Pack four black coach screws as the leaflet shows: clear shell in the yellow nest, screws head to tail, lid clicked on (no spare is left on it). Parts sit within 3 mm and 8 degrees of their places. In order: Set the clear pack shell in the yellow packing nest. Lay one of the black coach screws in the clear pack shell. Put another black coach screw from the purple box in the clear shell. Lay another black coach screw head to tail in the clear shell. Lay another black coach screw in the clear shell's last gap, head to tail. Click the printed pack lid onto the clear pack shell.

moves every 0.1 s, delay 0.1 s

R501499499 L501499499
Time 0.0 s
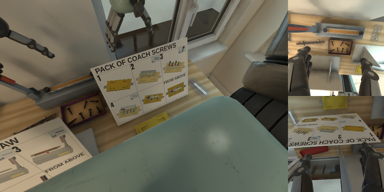C561 R489563339500600499410500456126t500425645i523574647m500574647r477574647e562481315 L405568317500600500590500544126t500576645i523426647m500426647r477426647e394487242

R501497499 L501497499
R501492499e498493501 L501492499e501494502
R500485498e498485502 L500485498e500486502
R500479498e498480501 L500479498e500480502
R501475499e498478499 L501475498e502478502
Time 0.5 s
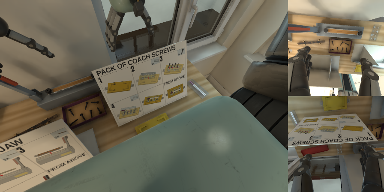C561 R489562339500600499410500456126t500425645i523574647m500574647r477574647e562481314 L405567317500600500590500544126t500576645i523426647m500426647r477426647e394487242

R501474499e497478499 L501473499e503478502
R501476499e497479500 L501476500e502479503
R500479499e498480501 L501480500e501480503
R500480499e498481501 L500480499e501481503
R500479499e498480501 L500478499e501480502
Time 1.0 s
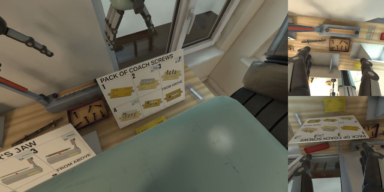C561 R489561339500600499410500456126t500425645i523574647m500574647r477574647e562481314 L405566317500600500590500544126t500576645i523426647m500426647r477426647e395486242

R501480499e498480502 L501480499e500481502
R501479499e498480501 L501479498e500480502
R501479498e498480501 L501479498e500481502
R501480498e498481502 L501480499e500481503
R501484499e498482503 L501484499e499482503
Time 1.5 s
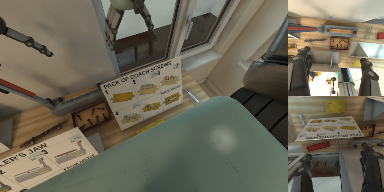C561 R489561339500600499410500456126t500425645i523574647m500574647r477574647e562481314 L405566317500600500590500544126t500576645i523426647m500426647r477426647e394487242

R500490499e498486504 L500490499e498487503
R500496499 L500496499
hold
hold
hold
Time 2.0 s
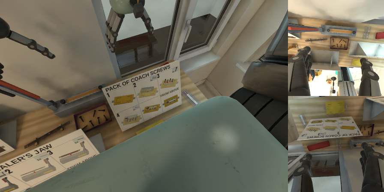C561 R489563339500600499410500456126t500425645i523574647m500574647r477574647e563481315 L405568317500600500590500544126t500576645i523426647m500426647r477426647e394487242

hold
R501490498
R501481499500500501500
R501471499501500501500
R502465498
R501468498
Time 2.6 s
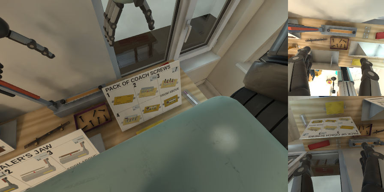C561 R489553339499600500410499456126t500425645i523574647m500574647r477574647e562477309 L405568317500600500590500544126t500576645i523426647m500426647r477426647e394487242

R500477498
R500488499
hold
hold
hold
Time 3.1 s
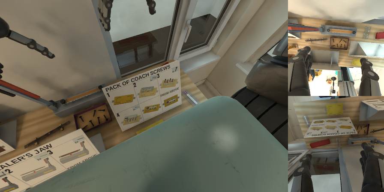C561 R489545339499600500410499456126t500425645i523574647m500574647r477574647e560475306 L405568317500600500590500544126t500576645i523426647m500426647r477426647e394487242

hold
hold
R501499498
R502499497
Re497498496
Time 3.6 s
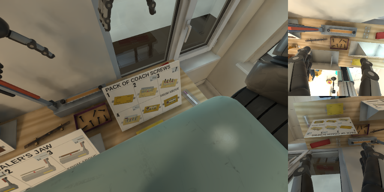C561 R489545339499600500410499456126t500425645i523574647m500574647r477574647e561475306 L405568317500600500590500544126t500576645i523426647m500426647r477426647e394487242

R501499499
hold
hold
hold
B499500497
B499500494
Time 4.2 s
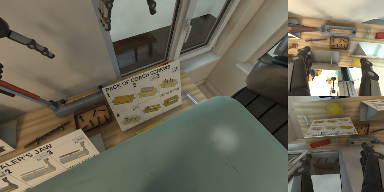C561 R489545339499600500410499456126t500425645i523574647m500574647r477574647e561475305 L405568317500600500590500544126t500576645i523426647m500426647r477426647e394487242

B498500491
B497499489
B497499487
B497499485
B496499484
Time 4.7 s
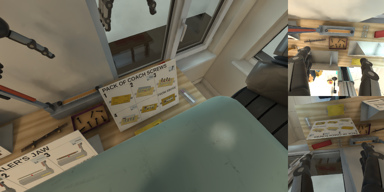C561 R489545339499600500410499456126t500425645i523574647m500574647r477574647e560475306 L405568317500600500590500544126t500576645i523426647m500426647r477426647e394487242

B496499484
B496500484
B497500486
B497499487
B498499489
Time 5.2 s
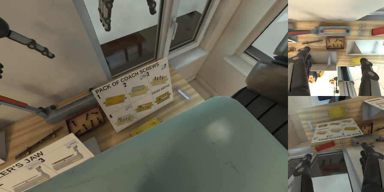C561 R489545339499600500410499456126t500425645i523574647m500574647r477574647e561475305 L405568317500600500590500544126t500576645i523426647m500426647r477426647e394487243

B498500492
B499500496
hold
hold
hold
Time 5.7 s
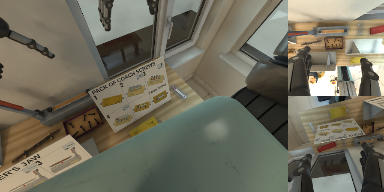C561 R489545339499600500410499456126t500425645i523574647m500574647r477574647e560475306 L405568317500600500590500544126t500576645i523426647m500426647r477426647e394487242

hold
hold
hold
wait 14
B500500499
B500500490
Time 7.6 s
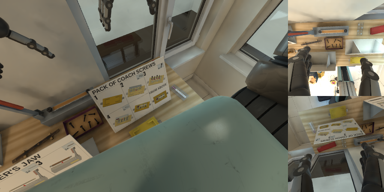C561 R489545339499600500410499456126t500425645i523574647m500574647r477574647e561475306 L405568317500600500590500544126t500576645i523426647m500426647r477426647e394487242

B500500475
B500501459
B501501446
B501501438
B501501434
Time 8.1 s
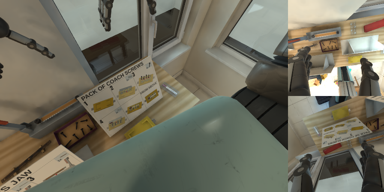C561 R489545339499600500410500456126t500425645i523574647m500574647r477574647e561475306 L405568317500600500590499544126t500576645i523426647m500426647r477426647e394487242

B501501432
B501500437
B500500449
B500500461
B500501476
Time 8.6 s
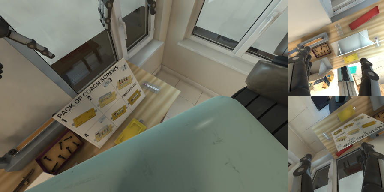C561 R489545339499600500410499456126t500425645i523574647m500574647r477574647e560475305 L405568317500600500590500544126t500576645i523426647m500426647r477426647e393487242

hold
hold
hold
hold
hold
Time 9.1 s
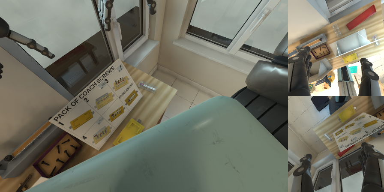C561 R489545339500600500410500456126t500425645i523574647m500574647r477574647e561475306 L405568317500600500590500544126t500576645i523426647m500426647r477426647e394487242

hold
hold
hold
hold
L498512501t500497500i500503500m500503500r500503500
L496528504t500494500i500506500m500506500r500506500
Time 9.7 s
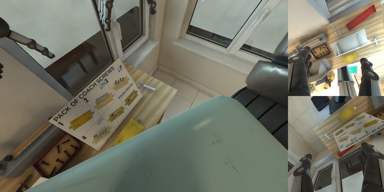C561 R489545339499600500410499456126t500425645i523574647m500574647r477574647e560475306 L405569317500600500590500544126t500576645i523426647m500426647r477426647e393488243

L493544507t500491500i500509500m500509500r500509500
L491555510t500489500i500510500m500510500r500510500
L491560511t500490500i500511500m500511500r500511500
L491559511501500499500t500492500i500511500m500511500r500511500e484538522
L492561511t500494500i500511500m500511500r500511500e484544522
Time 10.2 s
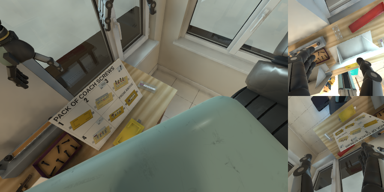C561 R489545339499600500410499456126t500425645i523574647m500574647r477574647e561475305 L400600323501600499590499544102t500562645i523442647m500442647r477442647e385504253

L493560511t500494500i500511500m500511500r500511500e488545522
L493561511501499500500t500494500i500511500m500511500r500511500e493544523
L494560511501496501500t500493500i500511500m500511500r500511500e494547520
L495560512501490501500t500492499i500504500m500504500r500504500e498548520
L496560512501484501500t500491499i500505500m500505500r500505500
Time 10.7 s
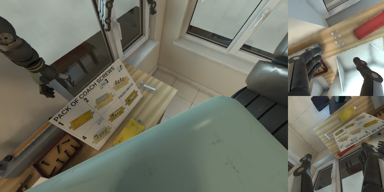C561 R490545339499600500410499456126t500425645i523574647m500574647r477574647e561475305 L397630329501600499587499549081t500555646i523456647m500456647r477456647e381529264

L498559511501478501500t500490500
L500559510501474500500t500499500i500502500m500502500r500502500
L501547507501477500500t500488499i500509499m500509499r500509499
L500534503500483501500t500499500i500501500m500501500r500501500
L501517500501491501500t500496500i500499500m500499500r500499500
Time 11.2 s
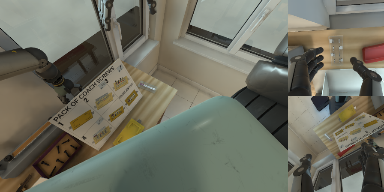C561 R490545339499600500410499456126t500425645i523574647m500574647r477574647e561475305 L395660334501600499561500579065t500545645i523462647m500462647r477462646e385549272

L501504499
Lt500499500
L500499499500500500500i500499500m500499500r500499500
L500499499
L501500498
